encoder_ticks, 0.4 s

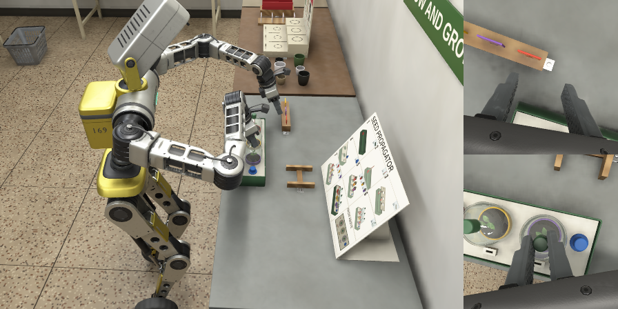R joints 80 23 -79 110 -115 92 66, 438 -16 141, 32 11 -94, 30 -95 -1, 17. L joints 84 44 -85 91 70 -76 -132, 568 219 125, 38 -1 -93, 0 -100 1, 53. Torso joints 424. Base. Camera 292 -1135 1065, 4 75 -66, 100 -7 -2
2955,2310,1149,3298,741,3090,2800,17,3000,2550,1086,3080,2839,1186,546,53,424,0,0,2048

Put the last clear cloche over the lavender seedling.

2952,2310,1147,3299,737,3087,2801,32,3000,2550,1086,3080,2839,1186,546,53,424,0,0,2048
